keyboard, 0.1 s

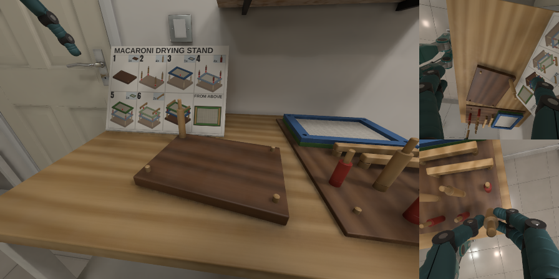R 474 93 131, 7 96 27, 97 0 -26, 11, tips 0 -14 146, 12 14 147, -12 15 147. L -281 -11 292, 24 97 -1, 2 0 100, 126, tips 0 75 145, 12 -74 147, -12 -74 147. Base. Head 7 29. Camera 242, 0 48 87, 100 0 0

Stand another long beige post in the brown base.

R> a19 r9 w4 q1 x11
